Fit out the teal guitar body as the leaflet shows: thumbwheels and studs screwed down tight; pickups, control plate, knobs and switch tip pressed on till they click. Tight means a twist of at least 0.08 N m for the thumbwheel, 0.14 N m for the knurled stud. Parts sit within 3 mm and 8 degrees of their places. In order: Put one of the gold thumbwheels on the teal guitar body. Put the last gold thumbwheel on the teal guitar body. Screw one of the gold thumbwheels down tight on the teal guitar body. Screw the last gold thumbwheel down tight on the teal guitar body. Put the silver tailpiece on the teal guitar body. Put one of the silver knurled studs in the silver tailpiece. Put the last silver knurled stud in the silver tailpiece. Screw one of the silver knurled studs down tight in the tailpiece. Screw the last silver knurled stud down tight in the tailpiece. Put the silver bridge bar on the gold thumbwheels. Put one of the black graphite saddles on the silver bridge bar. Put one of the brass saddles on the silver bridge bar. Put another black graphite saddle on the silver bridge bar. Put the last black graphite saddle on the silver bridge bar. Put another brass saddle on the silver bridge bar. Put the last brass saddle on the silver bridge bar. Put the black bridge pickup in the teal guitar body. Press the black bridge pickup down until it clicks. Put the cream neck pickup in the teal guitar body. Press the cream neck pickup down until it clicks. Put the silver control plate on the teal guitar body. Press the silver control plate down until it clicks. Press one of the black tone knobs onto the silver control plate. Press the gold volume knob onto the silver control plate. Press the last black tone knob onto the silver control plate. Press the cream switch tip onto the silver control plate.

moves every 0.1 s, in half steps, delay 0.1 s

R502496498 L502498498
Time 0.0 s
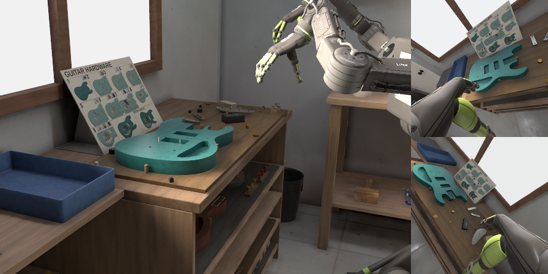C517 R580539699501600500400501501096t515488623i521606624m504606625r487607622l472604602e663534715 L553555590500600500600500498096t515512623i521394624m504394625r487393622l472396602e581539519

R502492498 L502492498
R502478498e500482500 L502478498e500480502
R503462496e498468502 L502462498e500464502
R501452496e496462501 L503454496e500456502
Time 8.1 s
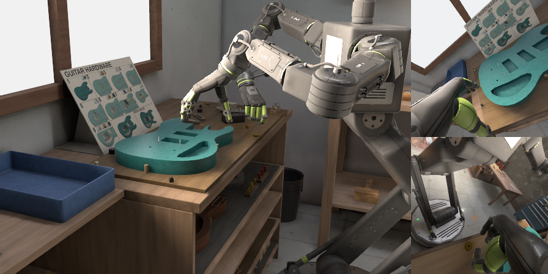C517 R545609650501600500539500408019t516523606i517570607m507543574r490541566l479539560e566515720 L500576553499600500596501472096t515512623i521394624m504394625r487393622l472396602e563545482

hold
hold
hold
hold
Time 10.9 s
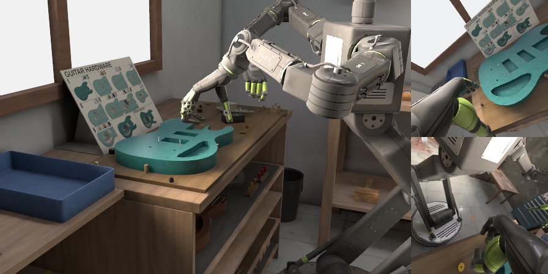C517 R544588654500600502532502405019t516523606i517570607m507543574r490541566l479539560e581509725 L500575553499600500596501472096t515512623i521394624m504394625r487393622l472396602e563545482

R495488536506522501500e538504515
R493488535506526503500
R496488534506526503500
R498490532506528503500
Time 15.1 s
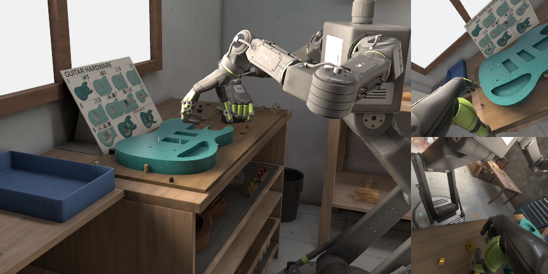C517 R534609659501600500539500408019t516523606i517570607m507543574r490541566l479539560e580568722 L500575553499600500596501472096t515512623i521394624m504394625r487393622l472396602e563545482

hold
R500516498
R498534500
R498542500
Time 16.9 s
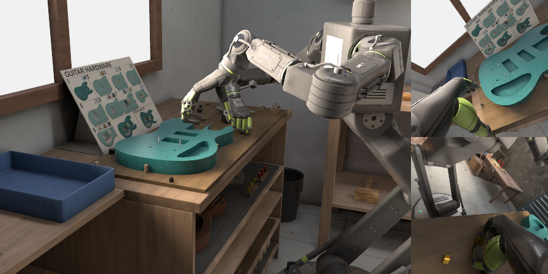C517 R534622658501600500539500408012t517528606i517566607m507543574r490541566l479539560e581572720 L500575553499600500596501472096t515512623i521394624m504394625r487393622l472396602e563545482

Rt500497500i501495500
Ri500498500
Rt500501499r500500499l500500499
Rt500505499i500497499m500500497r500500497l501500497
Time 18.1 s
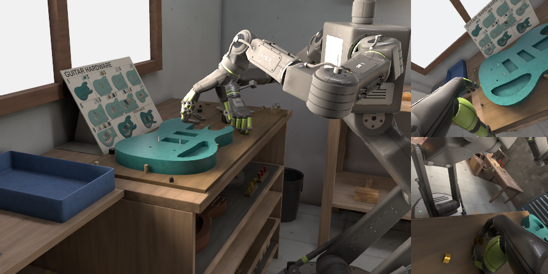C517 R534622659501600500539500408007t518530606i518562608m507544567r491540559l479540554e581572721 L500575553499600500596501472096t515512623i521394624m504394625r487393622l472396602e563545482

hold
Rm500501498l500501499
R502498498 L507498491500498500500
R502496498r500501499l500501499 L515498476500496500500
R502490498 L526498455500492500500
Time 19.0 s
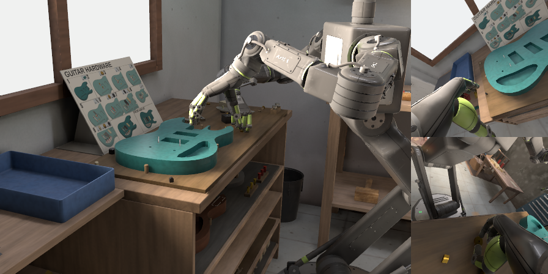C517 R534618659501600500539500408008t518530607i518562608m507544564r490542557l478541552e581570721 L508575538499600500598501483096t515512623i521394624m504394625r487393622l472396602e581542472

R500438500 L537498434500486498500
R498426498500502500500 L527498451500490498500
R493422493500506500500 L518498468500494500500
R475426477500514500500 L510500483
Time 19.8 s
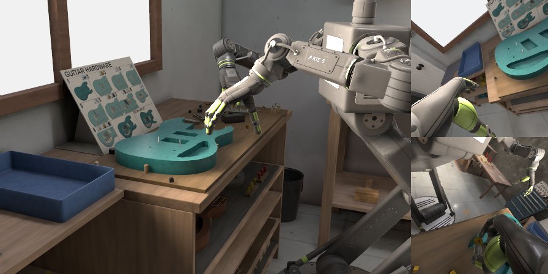C517 R521593647501600500516500401008t518530607i518562608m507545564r490542557l478541552e565568713 L516575523499600500600501492096t515512623i521394624m504394625r487393622l472396602e595539468

R407496411500550500500 L502498500
R405498411500552502500
R405498413502552502500
R405498413502552502500
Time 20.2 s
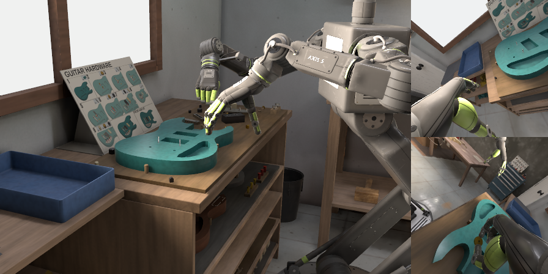C517 R500592628503600500479501402008t518530607i518562608m507545564r490542557l478541552e550569697 L515575523499600500600501492096t515512623i521394624m504394625r487393622l472396602e595539468

R405500413499552504500
R405500413499552504500
R404502415499552504500
R408508417499550504500
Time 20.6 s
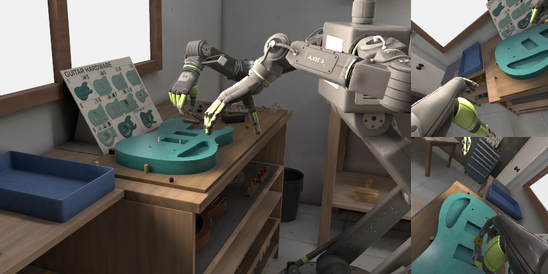C517 R479592609503600500444502417008t518530607i518562608m507545564r490542557l478541552e538567677 L515575523499600500600501492096t515512623i521394624m504394625r487393622l472396602e595539467

R412520420499548504500
R433534439501538504500
R466546469501520504500
R489544494500508502500
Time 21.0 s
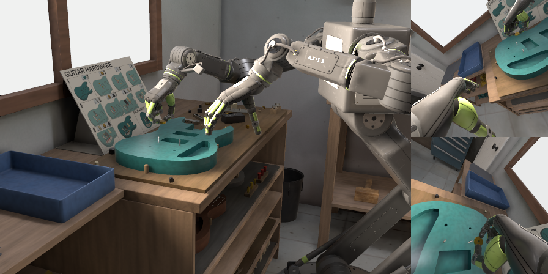C517 R462598594502600500422502438008t518530607i518562608m507545564r490542557l478541552e534564660 L515576523499600501600501493096t515512623i521394624m504394625r487393622l472396602e595539467

R497532504
R501516504
R504506501500500502500
R502500500
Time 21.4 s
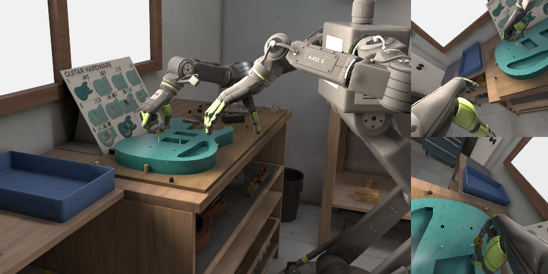C517 R461604594502600500421501439008t518530607i518562608m507545564r490542557l478541552e535567659 L515575523499600500600501492096t515512623i521394624m504394625r487393622l472396602e595539468

hold
hold
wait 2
R503498504 L503498504
hold
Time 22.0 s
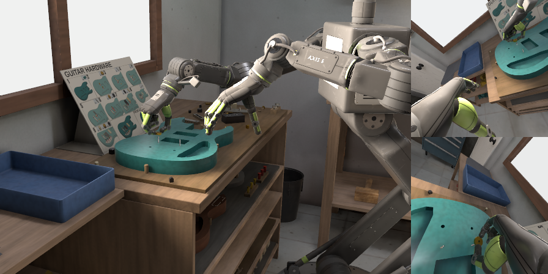C517 R461604594501600500421501439008t518530607i518562608m507545564r490542557l478541552e535567660 L516575523499600501600501492096t515512623i521394624m504394625r487393622l472396602e595539468

R501498504 L501496504
hold
hold
R502498502503500496500
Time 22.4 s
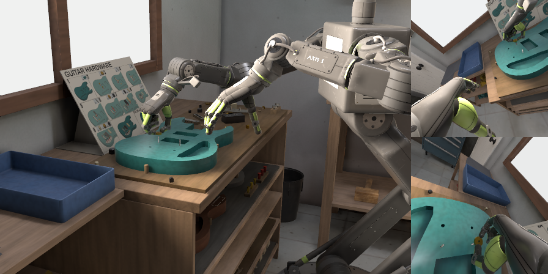C517 R461604594501600500421501439008t518530607i518562608m507545564r490542557l478541552e535567660 L516575523499600500600501492096t515512623i521394624m504394625r487393622l472396602e594539468

R501500504503500494500
R502502502
R502504502500500498500
R502504502
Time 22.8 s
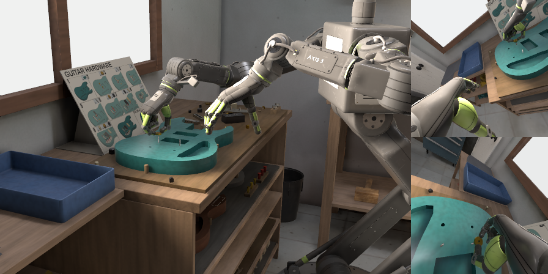C517 R461604595504600501421504439008t518530607i518562608m507545564r490542557l478541552e534566658 L516575523499600501600501492096t515512623i521394624m504394625r487393622l472396602e594539468

R502502502
R504504503
R504504503
R502504502
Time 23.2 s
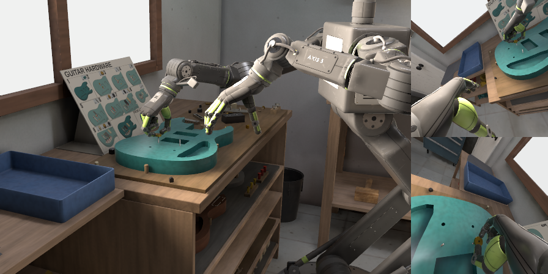C517 R461606595504600501421504439008t518530607i518562608m507545564r490542557l478541552e535566658 L516575523499600501600501492096t515512623i521394624m504394625r487393622l472396602e594539468

R502504502
hold
hold
L502498502
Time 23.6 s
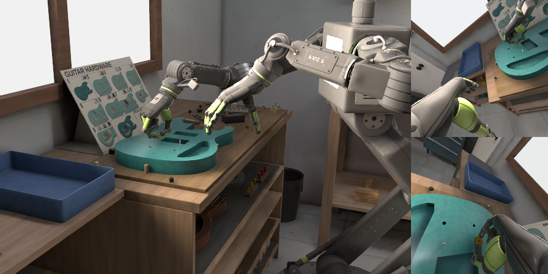C517 R462607595504600501421504439008t518530607i518561608m507545564r490542557l478541552e535567658 L516575523499600501600501492096t515512623i521394624m504394625r487393622l472396602e594539468

hold
hold
R500504502
R502510502
R502514502
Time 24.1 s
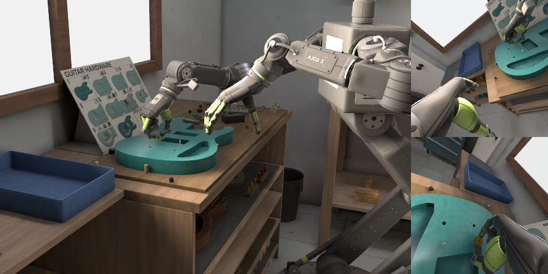C517 R461608595504600501421504439008t518530607i518561608m507545564r490542557l478541552e535567658 L516575523499600501600501492096t515512623i521394624m504394625r487393622l472396602e594539468

R502512502
R502508502
R502504502
hold
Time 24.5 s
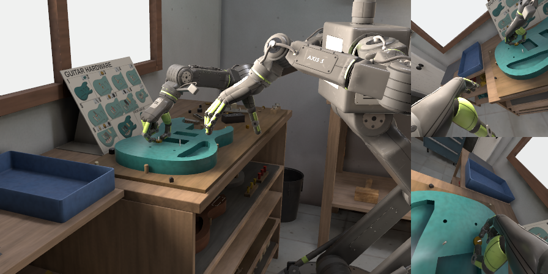C517 R461610595504600501421504439008t518530607i518561608m507545564r490542557l478541552e535568658 L516575523499600501600501492096t515512623i521394624m504394625r487393622l472396602e594539468

hold
R502502502499528504500
R503504504499560508500
R505504505499586506500
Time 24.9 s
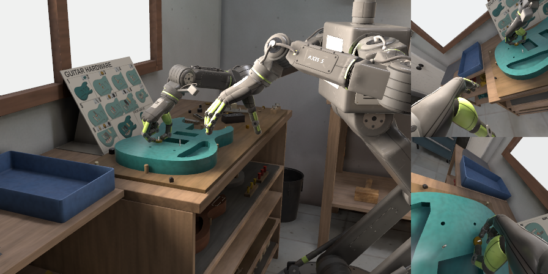C517 R462610595502600500410502457007t518530606i518561608m507545564r490542557l478541552e536570658 L516575523499600500600501492096t515512623i521394624m504394625r487393622l472396602e594539468

R506504503500604502500
R506504501500614500500e498488425
R508504501500616500500e485452415
R508504501502602500500e485434415
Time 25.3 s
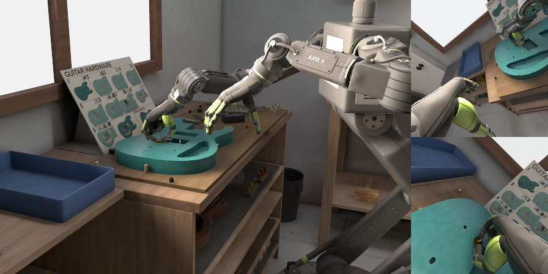C517 R463610595501600499406501534007t517531606i518562608m507545564r490542557l478541552e535567645 L516575523499600500600501492096t515512623i521394624m504394625r487393622l472396602e594539468

R506504501502580500500e491436416
R504502501502548500500
hold
R502502502500504500500
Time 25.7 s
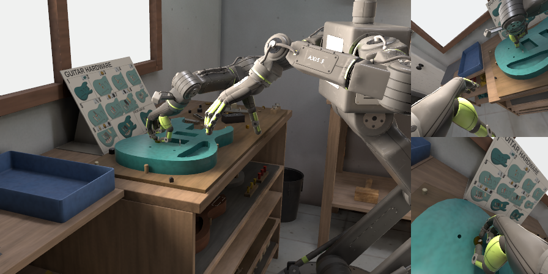C517 R463610595500600500426500567007t517531606i518562608m507545564r490542557l478541552e534559634 L516575523499600501600501492096t515512623i521394624m504394625r487393622l472396602e594539468

hold
Ri500497499
R502500502t500501500i500499500
R502498502t500499500i500501500
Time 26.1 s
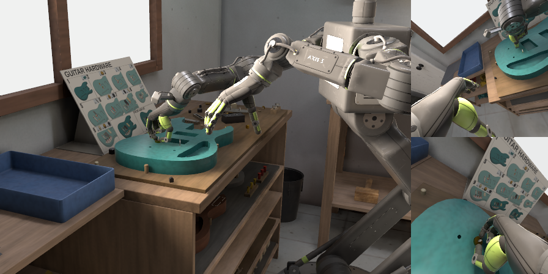C517 R463610595500600500426500567007t517531606i518562608m507545564r490542557l478541552e535559634 L516575523499600501600501492096t515512623i521394624m504394625r487393622l472396602e594539468

Rt500496501i500503500e498492500
R502498502t500495501i500505500
Rt500496500
Ri499503500m500499504r500499503l500499502
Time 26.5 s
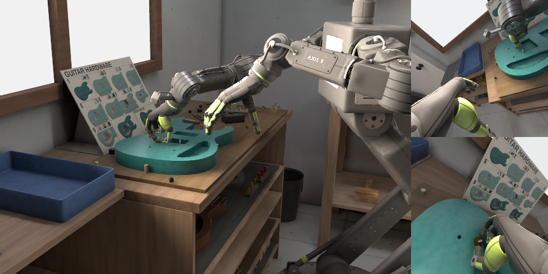C517 R463610595501600500426500567014t517526607i518566608m507545564r490542557l478541552e534558634 L515575523499600501600501492096t515512623i521394624m504394625r487393622l472396602e594539468

Rm500499507r500497503l501497503
Rm500499507r500499506l500498505
R502490502t500497500i499503500m500500506
R502476502l500500503e494480501
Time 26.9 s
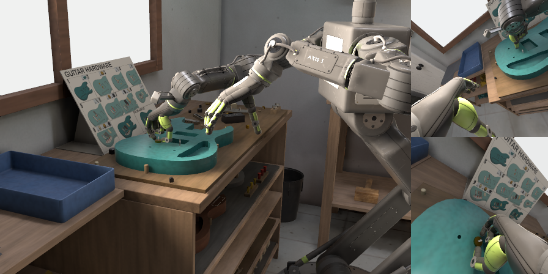C517 R463610595500600500426500567015t517525606i517568608m507543572r490540563l478539557e534557635 L516575523499600501600501492096t515512623i521394624m504394625r487393622l472396602e594539468

R502456502r500500502e489464507
R501436504r500500502l501500502e487452510
R507432521498502500500m500500501r500500502e481450534
R514440560500506500500e478450574
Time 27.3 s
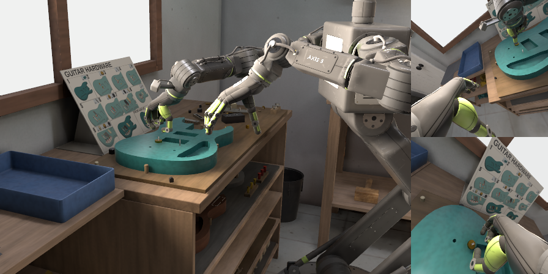C517 R463598596500600500427500568019t517523606i517570608m507543574r490540565l479539559e531548639 L516575523499600501600501492096t515512623i521394624m504394625r487393622l472396602e594539468

R521458598500510498500e482470603
R527476620498512498500e493492618
R527490631498514498500e506504624
R529496633500514498500e515506617
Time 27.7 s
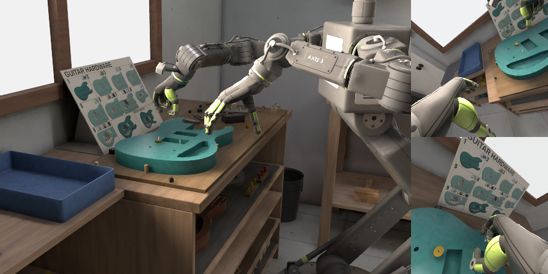C517 R468592620500600499433501574019t517523606i517570608m507543574r490540566l479539559e529545664 L515575524499600501600501492096t515512623i521394624m504394625r487393622l472396602e594539468

R529498631500514498500e522506608
R529498631500516500500e531504605
R529500633500514500500e539500604
R529500633500514498500
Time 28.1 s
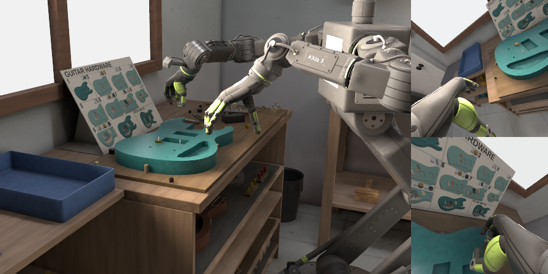C517 R474592648500600499441501581019t517523606i517570608m507543574r490540566l479539559e536546688 L516575523499600501600501492096t515512623i521394624m504394625r487393622l472396602e594539468

R529498631500514498500
R529498629500514500500
R527498631500514500500
R527500631500514500500e563490573
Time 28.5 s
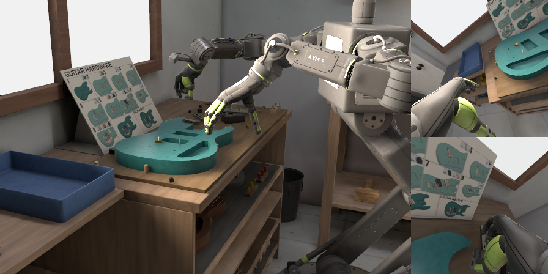C517 R480592676500600499450501586019t517523606i517570608m507543574r490540566l479539559e549546707 L516575523499600501600501492096t515512623i521394624m504394625r487393622l472396602e594539468

R527500629500514500500e562484565
R527496629500514500500
R529498629502514500500
R529498629502514500500
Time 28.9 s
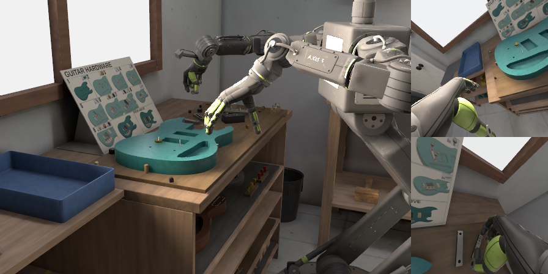C517 R486592704501600500459501591019t517523606i517570608m507543574r490540566l479539559e563543720 L516575523499600500600501492096t515512623i521394624m504394625r487393622l472396602e594539468

R527498629500514500500
R527498629500514500500
R529498629500516500500
R530496627500516500500
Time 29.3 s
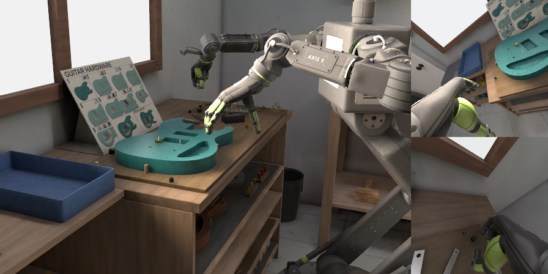C517 R492592732501600499469501595019t517523606i517570608m507543574r490540566l479539559e574542727 L516575524499600500600501492096t515512623i521394624m504394625r487393622l472396602e594539468

R528498627502514500500
R528498627502514502500
R528502627502514502500
R528510625502514500500
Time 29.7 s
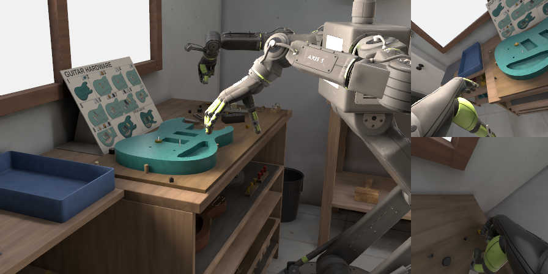C517 R498593760501600500479501598019t517523606i517570608m507543574r490540566l479539559e580541729 L516575524499600500600501492096t515512623i521394624m504394625r487393622l472396602e594539468

R524526608500512500500
R517548583500508500500
R511560554502506502500e487512492
R507558525
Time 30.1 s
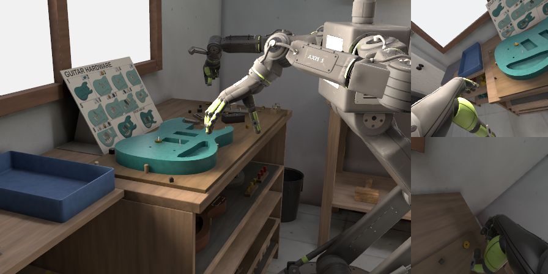C517 R502602779501600499486501599019t517523606i517570608m507543574r490540566l479539559e578544728 L516575524499600500600501492096t515512623i521394624m504394625r487393622l472396602e594539468

R501544504
R501530496
R501514496
R500504498
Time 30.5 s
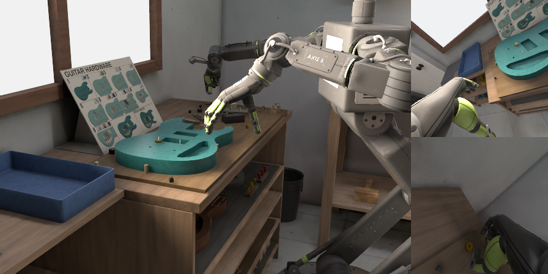C517 R503610780500600500487500599019t517523606i517570608m507543574r490540566l479539559e576546727 L516575524499600500600501492096t515512623i521394624m504394625r487393622l472396602e594539468

hold
hold
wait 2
R503496496
R501496494
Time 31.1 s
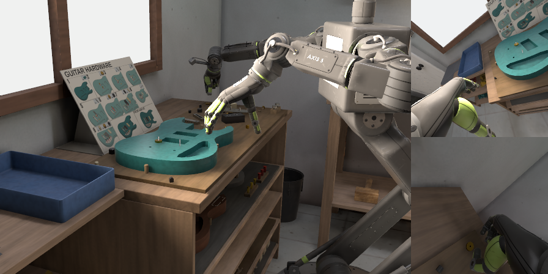C517 R502610780500600500487500599019t517523606i517570608m507543574r490540566l479539559e576546727 L516575524499600500600501492096t515512623i521394624m504394625r487393622l472396602e594539468

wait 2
R502496498
hold
R502502498
R502518498
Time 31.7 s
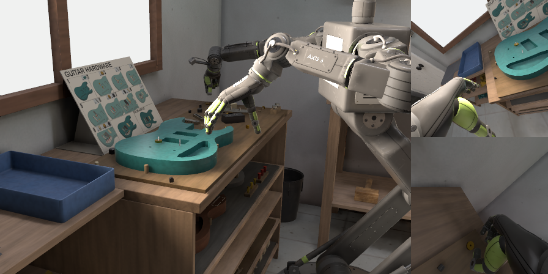C517 R502610779500600500487500599019t517523606i517570608m507543574r490540566l479539559e576546727 L516575524499600500600501492096t515512623i521394624m504394625r487393622l472396602e594539468

R504532501
R504538501
R504538501
R502530498
